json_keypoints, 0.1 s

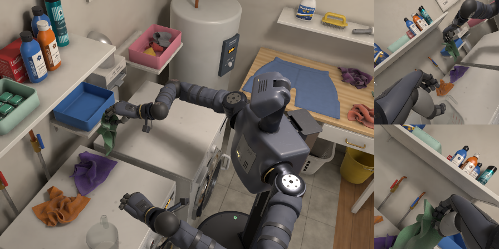R 600 -301 1202, 56 -27 -78, 70 -35 62, 5, tips 16 40 123, 21 60 125, 4 60 124, -13 55 121, -28 58 109. L 582 113 1173, 17 -34 -93, -42 83 -37, 42, tips 15 -18 124, 21 -75 126, 4 -76 126, -13 -76 122, -28 -78 110. Base. Camera 665 740 2224, -26 -66 -71, -95 31 6
{"right": {"points": [533.5, -267.9, 1296.4, 591.8, -296.4, 1194.7, 609.0, -305.0, 1209.9], "thumb": [15.8, 40.1, 122.7], "index": [20.7, 59.6, 124.9], "middle": [4.2, 59.6, 124.5], "ring": [-12.7, 55.3, 121.5], "little": [-28.0, 57.6, 109.3]}, "left": {"points": [562.5, 153.1, 1284.1, 569.4, 138.5, 1161.2, 595.3, 87.2, 1184.4], "thumb": [15.4, -18.3, 124.4], "index": [21.2, -74.9, 125.8], "middle": [4.0, -75.6, 125.5], "ring": [-12.9, -76.2, 122.0], "little": [-27.8, -78.1, 109.7]}, "base": [0.0, 0.0, 0.000]}

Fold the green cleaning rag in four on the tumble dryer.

{"right": {"points": [537.5, -245.1, 1262.5, 591.6, -270.1, 1157.8, 606.6, -276.9, 1169.1], "thumb": [15.8, 45.5, 120.9], "index": [20.4, 55.8, 122.9], "middle": [4.3, 57.9, 123.9], "ring": [-12.7, 55.5, 121.4]}, "left": {"points": [562.3, 153.0, 1284.1, 569.2, 138.3, 1161.2, 595.0, 87.1, 1184.4], "thumb": [15.3, -18.5, 124.4], "index": [21.2, -74.8, 125.8], "middle": [3.9, -75.5, 125.6], "ring": [-12.9, -76.3, 122.0], "little": [-27.8, -78.3, 109.6]}}
